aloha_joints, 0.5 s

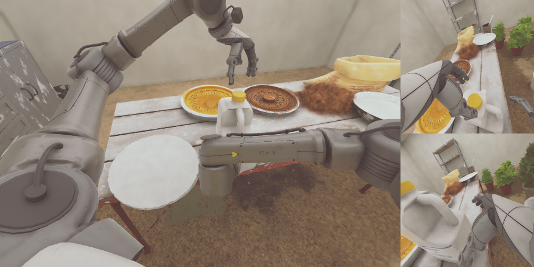R joints 89 8 -87 104 -155 112 7, 560 146 116, 73 47 -50, 55 -84 0, 104, tips 6 -37 116, 25 138 116, 7 139 116, -11 139 112. L joints 71 65 -35 92 -95 81 -151, 641 203 334, -6 -21 -98, -96 29 0, 76, tips 11 -5 134, 25 -98 136, 6 -97 135, -11 -44 71. Torso joints 615. Camera 127 45 560, 63 39 -67, 52 -85 0
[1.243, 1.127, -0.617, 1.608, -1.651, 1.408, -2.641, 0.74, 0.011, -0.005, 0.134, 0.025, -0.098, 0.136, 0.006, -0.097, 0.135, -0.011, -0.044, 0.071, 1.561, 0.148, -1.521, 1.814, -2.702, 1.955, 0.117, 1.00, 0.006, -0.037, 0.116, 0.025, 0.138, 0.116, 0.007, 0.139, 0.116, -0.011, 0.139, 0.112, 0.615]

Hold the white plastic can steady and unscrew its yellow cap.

[1.193, 1.128, -0.623, 1.634, -1.673, 1.367, -2.640, 0.67, 0.011, -0.009, 0.134, 0.025, -0.094, 0.136, 0.006, -0.094, 0.135, -0.011, -0.043, 0.072, 1.659, 0.071, -1.638, 1.591, -2.588, 1.769, 0.195, 1.00, 0.006, -0.031, 0.122, 0.025, 0.131, 0.122, 0.007, 0.132, 0.122, -0.011, 0.131, 0.120, 0.614]
